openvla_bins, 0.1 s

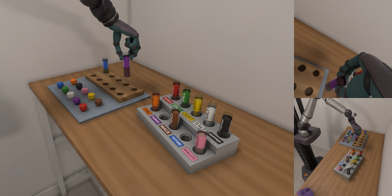R -76 -155 774, -2 88 48, 89 -21 41, 18, tips 15 29 125, 24 61 126, 6 62 125, -10 43 56, -22 42 51. Base. Camera 435, 2 -88 -48

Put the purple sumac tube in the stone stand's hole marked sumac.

141 133 114 128 130 129 8 128 128 128 128 128 128 128 128 128 128 128 128 128 128 128 128 128 128
